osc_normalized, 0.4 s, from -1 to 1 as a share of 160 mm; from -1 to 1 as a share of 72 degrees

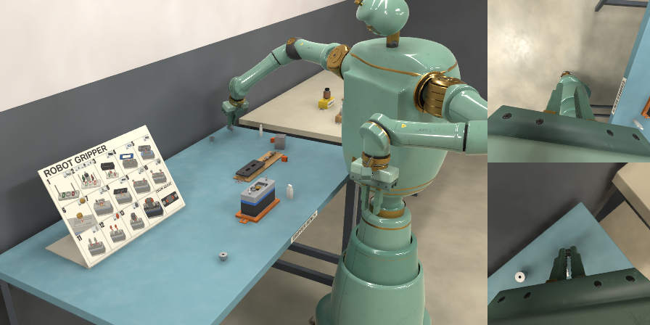R 275 -767 51, 5 -39 -92, -99 -14 1, 9. L 364 340 187, 1 0 -100, 41 -91 0, 23. Base. Camera 1147 1261 845, -38 -83 -41, -91 42 -2

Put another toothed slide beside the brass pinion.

[0.207, 0.486, 0.127, 0.000, 0.000, 0.000, 1.00, 0.000, 0.000, 0.000, 0.000, 0.000, 0.000, 0.59, 0.000, 0.000, 0.000]
